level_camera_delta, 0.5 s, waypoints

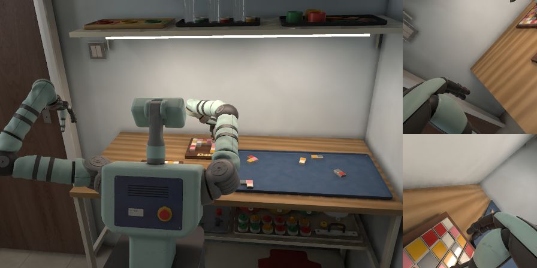R 67 741 1587, 15 99 -4, 99 -15 -2, 56, tips 13 5 105, 18 73 105, 3 74 105. L -561 552 1343, 0 100 -1, -15 0 -99, 81, tips 13 10 103, 18 -89 104, 3 -90 105. Base. Camera 1643, -1 41 91, 100 3 0

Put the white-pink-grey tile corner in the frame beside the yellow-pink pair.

R562491443499422510501t500501500i500500500m500500500 L501499500500500500500 B500500500
